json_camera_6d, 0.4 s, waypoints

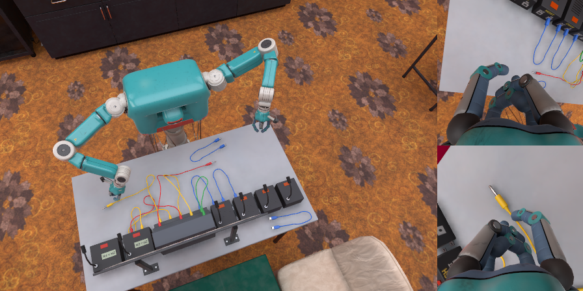R -574 279 1651, -44 63 64, 73 -17 66, 0, tips 0 18 95, 11 0 123, 0 -16 67, -12 0 123. L 220 -81 1594, -6 79 61, -8 61 -79, 0, tips 0 -18 96, 12 0 123, 0 16 66, -12 0 123. Base. Camera 1659, 1 -47 -88
{"right": {"position": [-0.574, 0.279, 1.651], "rotation": [-0.522, -0.760, 0.386, 0.731, -0.166, 0.661], "gripper": 0.000, "thumb": [0.000, 0.018, 0.095], "index": [0.011, 0.000, 0.123], "middle": [0.000, -0.016, 0.067], "ring": [-0.012, 0.000, 0.123]}, "left": {"position": [0.220, -0.081, 1.594], "rotation": [0.995, 0.094, -0.030, -0.081, 0.609, -0.789], "gripper": 0.000, "thumb": [0.000, -0.018, 0.096], "index": [0.012, 0.000, 0.123], "middle": [0.000, 0.016, 0.066], "ring": [-0.012, 0.000, 0.123]}, "base": [0.000, 0.000, 0.000]}

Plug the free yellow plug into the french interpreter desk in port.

{"right": {"position": [-0.582, 0.304, 1.666], "rotation": [-0.515, -0.764, 0.390, 0.736, -0.160, 0.658], "gripper": 0.000, "thumb": [0.000, 0.023, 0.085], "index": [0.011, 0.000, 0.123], "middle": [0.000, -0.016, 0.075], "ring": [-0.012, 0.000, 0.123]}, "left": {"position": [0.220, -0.080, 1.594], "rotation": [0.995, 0.094, -0.030, -0.081, 0.609, -0.789], "gripper": 0.000, "thumb": [0.000, -0.023, 0.085], "index": [0.012, 0.000, 0.122], "middle": [0.000, 0.016, 0.075], "ring": [-0.012, 0.000, 0.122]}, "base": [0.000, 0.000, 0.000]}
